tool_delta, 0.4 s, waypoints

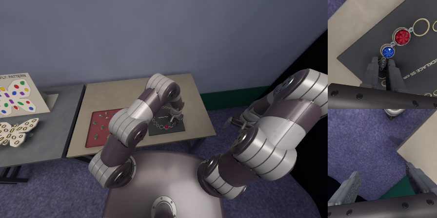R 416 653 284, -1 100 0, -87 0 49, 94. L 73 763 389, -1 100 0, -77 0 63, 20. Base. Camera 791, 0 83 55, 100 0 0

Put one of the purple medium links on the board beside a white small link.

R500500500 L508511477
